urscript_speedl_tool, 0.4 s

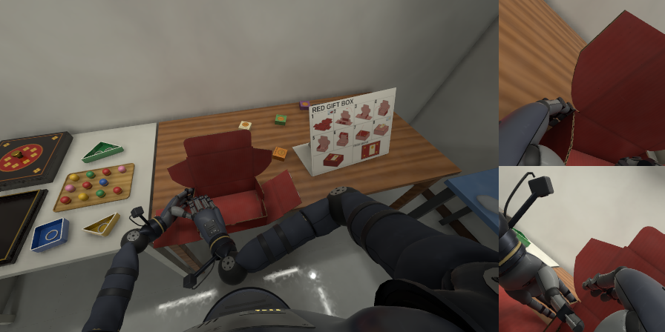R -160 606 262, -34 78 53, -41 -62 66, 96, tips 15 -13 123, 21 106 124, 4 106 126, -13 107 122, -28 104 102. L -178 628 332, 96 14 25, 28 -25 -93, 96, tips 15 24 116, 21 -117 117, 4 -119 118, -12 -120 114, -28 -116 93. Base. Head -9 52. Camera 1486, 0 78 62, 100 0 0

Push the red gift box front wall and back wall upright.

speedl(in_tool([0.000, 0.000, 0.000, 0.00, 0.00, 0.00]), a=5) # right
rq_move(20) # right
set_thumb([-0.001, 0.005, 0.001]) # right
set_index([0.000, 0.000, 0.000]) # right
set_middle([0.000, 0.000, 0.000]) # right
set_ring([0.000, 0.000, 0.000]) # right
set_little([0.000, 0.000, 0.000]) # right
speedl(in_tool([-0.013, 0.012, 0.011, -0.06, -0.01, 0.17]), a=5) # left
rq_move(0) # left
set_thumb([0.000, 0.000, 0.000]) # left
set_index([0.000, 0.000, 0.000]) # left
set_middle([0.000, 0.000, 0.000]) # left
set_ring([0.000, 0.000, 0.000]) # left
set_little([0.000, 0.000, 0.000]) # left
set_base([0.000, 0.000, 0.000])
set_head([0.00, 0.00])
